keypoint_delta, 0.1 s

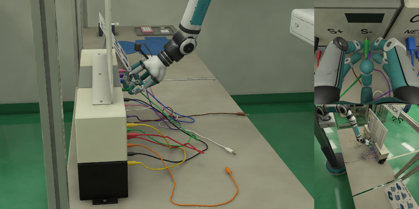R -94 542 1625, -76 64 -9, 44 62 65, 28, tips 0 -24 147, 23 -8 147, 12 16 146, 13 -17 93, -19 -7 146. Base. Camera 716, 0 35 94, 100 0 0

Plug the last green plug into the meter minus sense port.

R500500501498497496502503501i500500500m500500500r500500500l500500500 B500500500
